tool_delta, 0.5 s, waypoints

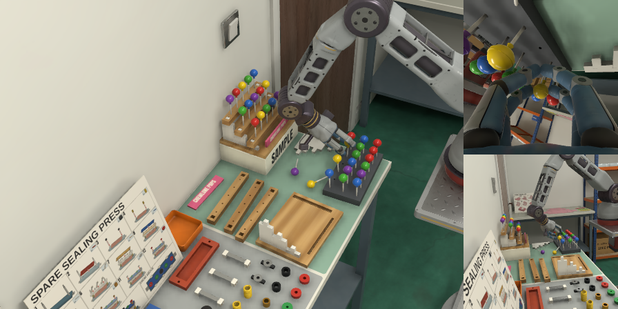R 265 1277 1390, 66 75 2, -42 35 84, 0, tips 19 -7 146, 18 7 145, -18 19 146, -18 -19 146. Base. Camera 1350, -4 68 73, 100 7 0

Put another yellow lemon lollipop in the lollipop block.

R501501502t500501499i500497499m500495498r500505498
